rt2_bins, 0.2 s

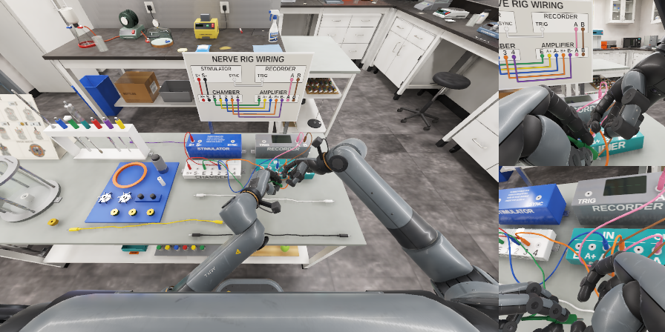R 460 -128 149, -41 69 -60, 84 2 -54, 13, tips 19 25 108, 26 64 109, 6 43 74, -13 40 67. L 444 -97 152, 26 -62 -74, -96 -7 -28, 0, tips 15 -39 122, 24 -57 125, 6 -55 123, -13 -42 57. Base. Head 0 52. Camera 125 0 663, 62 0 -79, 0 -100 0

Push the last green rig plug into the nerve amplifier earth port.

0 131 124 133 128 128 128 229 128 129 128 128 128 128 128 128 128 128 128 128 128 128 128 128 128 128 255 128 128 128 128 128 128 128 128 128 128 128 128 128 128 128 128 128
